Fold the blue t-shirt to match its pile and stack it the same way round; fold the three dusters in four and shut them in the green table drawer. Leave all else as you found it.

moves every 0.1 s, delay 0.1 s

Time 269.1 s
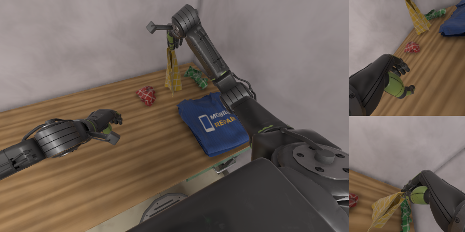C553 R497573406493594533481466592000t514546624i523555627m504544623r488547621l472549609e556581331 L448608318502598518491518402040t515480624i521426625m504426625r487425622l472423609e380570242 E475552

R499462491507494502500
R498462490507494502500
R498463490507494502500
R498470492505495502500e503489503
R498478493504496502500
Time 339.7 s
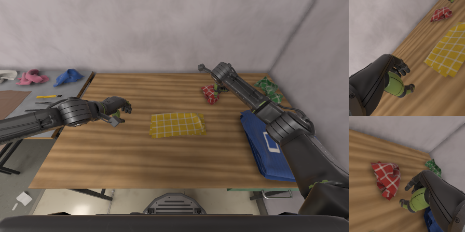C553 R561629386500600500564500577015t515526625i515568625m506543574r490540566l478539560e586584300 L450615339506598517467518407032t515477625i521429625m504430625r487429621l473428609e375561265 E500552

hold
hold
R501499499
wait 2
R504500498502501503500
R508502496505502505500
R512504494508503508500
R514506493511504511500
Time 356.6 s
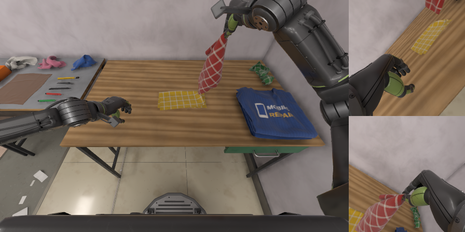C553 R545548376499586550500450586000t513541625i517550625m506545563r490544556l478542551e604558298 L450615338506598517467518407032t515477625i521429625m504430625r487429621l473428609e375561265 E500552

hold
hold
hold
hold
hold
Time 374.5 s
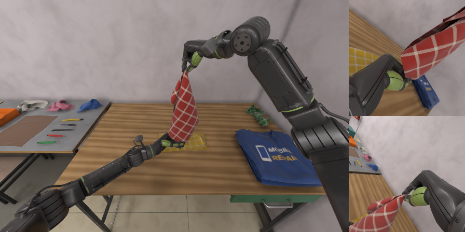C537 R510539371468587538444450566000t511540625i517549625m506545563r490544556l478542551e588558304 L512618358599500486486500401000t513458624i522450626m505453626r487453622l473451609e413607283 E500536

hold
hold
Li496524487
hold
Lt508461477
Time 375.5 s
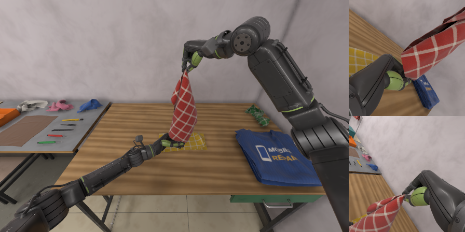C537 R510539371468587538444450566000t511540625i517549625m506545563r490544556l478542551e588558304 L512618358599500486486500401000t513457624i522450626m504453625r487453622l473451609e413607283 E500536

hold
hold
hold
hold
hold
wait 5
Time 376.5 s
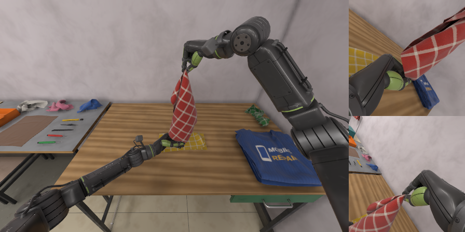C537 R510539371468587538444450566000t511540625i517549625m506545563r490544556l478542551e588558304 L512618358599500486486500401000t513457624i522450626m504453625r487453622l473451609e413607283 E500536

hold
L499498499
R504500499 L494496499501499503500
R508501498499501501500 L488492500502499506500
R512502498498502501500 L482488501503498509500
R515503497498503501500 L478485501504498512500e473465508
R517505497498503501500e513503493 L476483502504498513500e472457509
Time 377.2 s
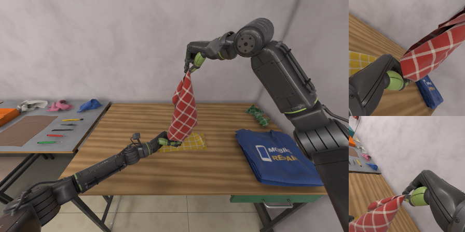C537 R513540371468587538446450568000t511540625i517549625m506545563r490544556l478542551e590559303 L508616359599508488488502401000t513457624i522450626m504453625r487453622l473451609e407601284 E500536

R517505497498503501500 L476482502504498513500e476454508
R517505498498503502500 L478482502504498513500
R516507497497503502500 L480481502504498513500
R515508498497503501500 L482481502504498513500
R514507498498503501500 L483480502505498514500
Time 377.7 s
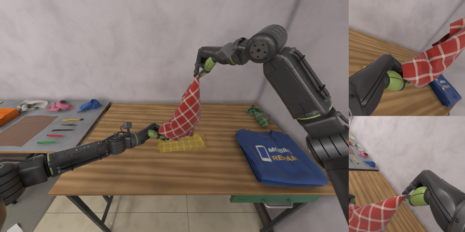C537 R522544370467587536451452573000t511540625i517549625m506545563r490544556l478542551e597562300 L496608360594532494491506401000t513457624i522450626m504453625r487453622l473451609e395578287 E500536

R514507497498503501500 L485479502505498514500
R515507497498503501500 L486478502505497514500
R516508497499503501500 L486477502506497514500
R515509497499503501500 L486477502506497514500
R515509497498504501500 L487476502506497515500e507452496
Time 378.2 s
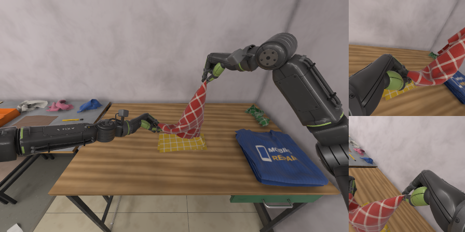C537 R530548369468588534456454577000t511540625i517549625m506545563r490544556l478542551e603565296 L487598362583556503494514401000t513457624i522450626m504453625r487453622l473451609e392551288 E500536

R515510498498504501500 L488475502506497515500
R514511497499503500500 L488475502506497515500
R514511497499503500500 L489474502506497514500
R513512497498503501500 L491475502506497514500
R511512497498503501500 L492474503506497515500
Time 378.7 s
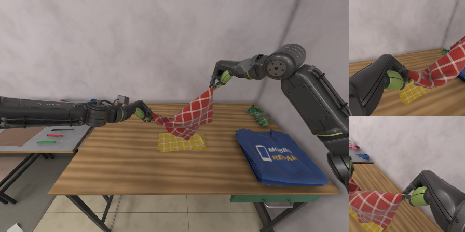C537 R538554369469589534461455581000t511540625i517549625m506545563r490544556l478542551e608568291 L479586365565574514495524403000t514455623i522450626m504453625r487453622l473451609e397526284 E500536

R509513498498503501500 L494474503506497515500e521464491
R507514498499504501500 L496474502506497514500e515474491
R504514497499503501500 L498476501505497514500e515478492
R502515496499502501500 L499476501505496514500e518478493
R501516496501501503500 L502476501505495512500e521478494
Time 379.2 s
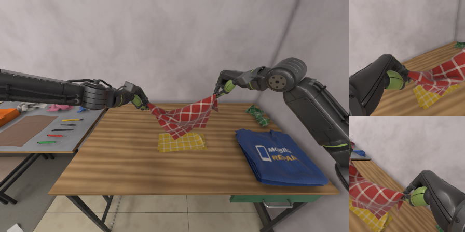C537 R542562368469589533467457584000t511540625i517549625m506545563r490544556l478542551e611572287 L475574367542587527493532406000t514454623i522450626m504453625r487453622l473451609e406509279 E500536

R499518496502499504500 L505476501505494511500e524479494
R497520495502498505500 L507476501505493510500e524482495
R496521495503498505500 L509475501505493510500e523486497
R494522495503498505500 L511475502504493510500e523488499
R493523495503498504500 L513476502504493510500e523491502
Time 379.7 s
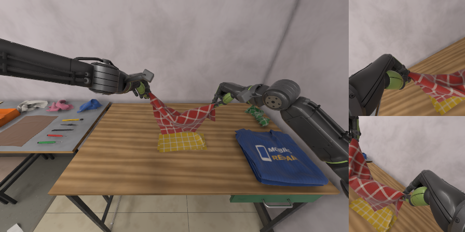C537 R541573366462585536470452582000t511540625i517549625m506545563r490544556l478542551e614580281 L476561369520590538496540408000t514454623i522449626m504453625r487453622l473451609e417498275 E500536

R491525495503497504500 L515475502505493511500t507465478e524493503
R490526495502497505500 L516475502505493511500e524495505
R488527494502498505500 L519475501504493510500e523498508
R487526494503498505500 L519476501504493510500e522501511
R487522495503498504500 L516481501504495508500e517504511
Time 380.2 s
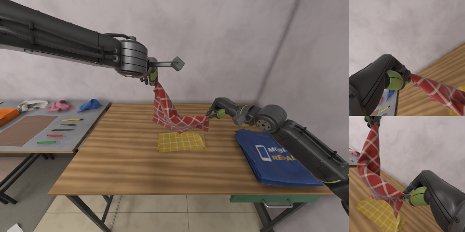C537 R537587364453580538471446579000t511540625i517549625m506545563r490544556l478542551e615589275 L484549370497589546499546411000t514454623i522449626m504453625r487453622l473451609e429495277 E500536

R490516496 L512486500503496506500e512506510
R494508497501500501500 L505492499
R497501498500500501500 L500497499
L498498499
hold
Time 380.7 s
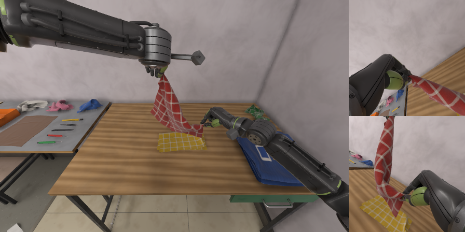C537 R532594362449577539472442577000t511540625i517548625m506545563r490544556l478542551e614595272 L490543371486586549500550413000t514453623i522449626m504453625r487453622l473451609e435496280 E500536

hold
hold
R498499500
L498499499
hold
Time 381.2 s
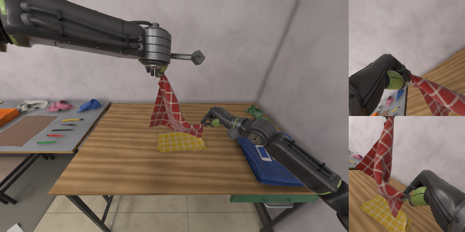C537 R532594362449577539472443577000t511540625i517548625m506545563r490544556l478542551e614595272 L490543371486586549500550413000t514453623i522449626m504453625r487453622l473451609e435496280 E500536

hold
hold
hold
hold
hold
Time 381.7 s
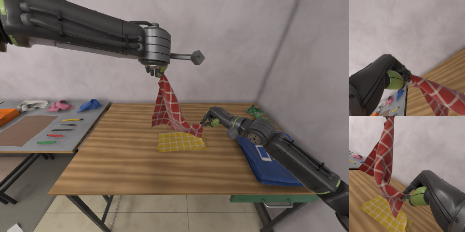C537 R532594363449577539472443577000t511540625i517548625m506545563r490544556l478542551e614595272 L490543371486586549500550413000t514453623i522449626m504453625r487453622l473451609e435496280 E500536

hold
Rt505521492i503483492m500500501r500499500
Rt505507497i501497498m500499504r500499502l501499503
Rt504490500i498517502m500499506r500498505l501497505
Rt503482500i497524501m500498508r500498505l501498507
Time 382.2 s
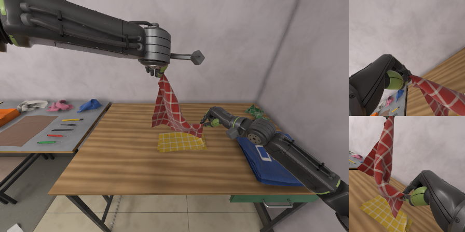C537 R532594363449577539472443577000t511540625i518549625m506545564r490543557l478542552e614595272 L490543371486586549500550413000t514453623i522449626m504453625r487453622l473451609e435496280 E500536

Rt504481500i498522500m500499507
Rt501489500i499510499m500499504r500500502l500500504
Rt500497500m500500502r500500502
Ri500499500m500501502r500500502
Rm500501501r500500502
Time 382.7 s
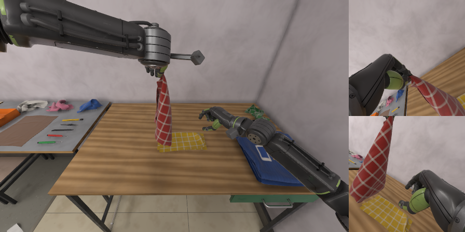C537 R532594363449577539472443577021t515521625i515572625m506543573r490541563l479539559e614595272 L490543371486586549500550413000t514453623i522449626m504453625r487453622l473451609e435496280 E500536

Rr500500502
hold
Rr500499501
R500499498r500499501
R502500497
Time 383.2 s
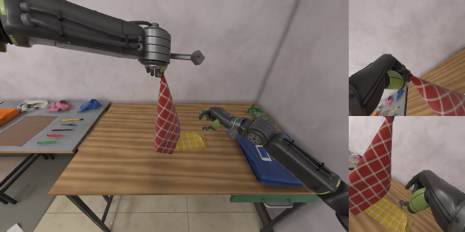C537 R532594363449577539472443577021t515522625i515572625m506543574r490541565l479539560e614595272 L490543371486586549500550413000t514453623i522449626m504453625r487453622l473451609e435496280 E500536

R505501495
R508501493
R511502491
R513503490
R516504488
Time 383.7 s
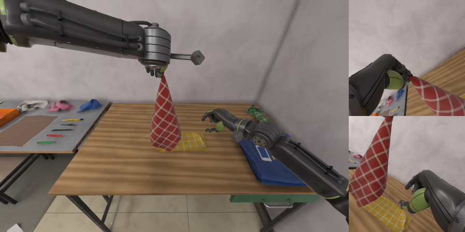C537 R536595360449577539472443577021t515522625i515572625m506543574r490540566l479539560e617593268 L490543371486586549500550413000t514453623i522449626m504453625r487453622l473451609e435496280 E500536

R519505486
R521506486
R521506486
R518505487
R515504489
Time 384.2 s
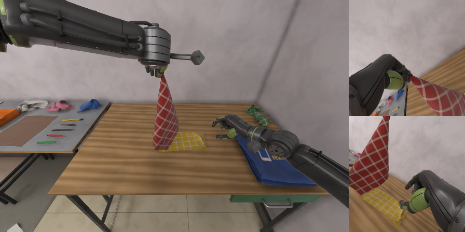C537 R547598354449577539472442577021t515522625i515572625m506543574r490540566l479539560e625587257 L490543371486586549500550413000t514453623i522449626m504453625r487453622l473451609e435496280 E500536

R510502492
R504500496
hold
R499499499
hold
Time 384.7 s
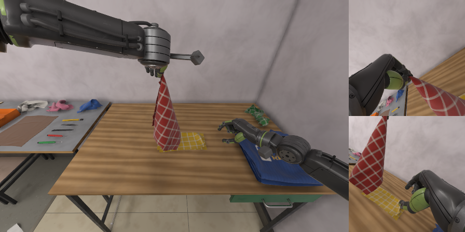C537 R552600351449577539472442577021t515522625i515572625m506543574r490540566l479539560e629583253 L489543371486586549500550413000t514453623i522449626m504453625r487453622l473451609e434496281 E500536

hold
hold
hold
hold
hold
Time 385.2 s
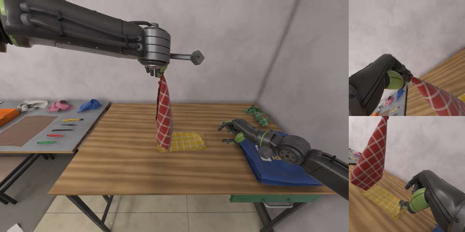C537 R552600351449577539472442577021t515522625i515572625m506543574r490540566l479539560e629583252 L489543371486586549500550413000t514453623i522449626m504453625r487453622l473451609e434496280 E500536

hold
hold
hold
hold
hold
